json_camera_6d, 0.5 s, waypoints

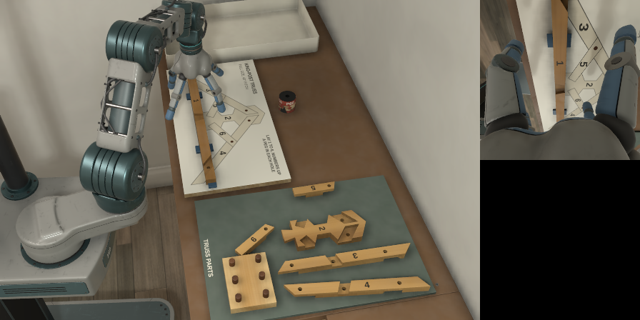R -125 -183 1589, 2 69 72, 82 40 -41, 160, tips 0 -91 158, 115 0 146, 0 89 159, -116 0 145. Base. Camera 1115, -2 -68 -73
{"arm": {"position": [-0.125, -0.183, 1.589], "rotation": [0.574, -0.602, 0.555, 0.819, 0.404, -0.409], "gripper": 0.160, "thumb": [0.000, -0.091, 0.158], "index": [0.115, 0.000, 0.146], "middle": [0.000, 0.089, 0.159], "ring": [-0.116, 0.000, 0.145]}, "base": [0.000, 0.000, 0.000]}

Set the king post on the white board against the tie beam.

{"arm": {"position": [-0.121, -0.191, 1.573], "rotation": [0.591, -0.641, 0.489, 0.804, 0.424, -0.416], "gripper": 0.144, "thumb": [0.000, -0.081, 0.158], "index": [0.124, 0.000, 0.138], "middle": [0.000, 0.082, 0.158], "ring": [-0.124, 0.000, 0.138]}, "base": [0.000, 0.000, 0.000]}
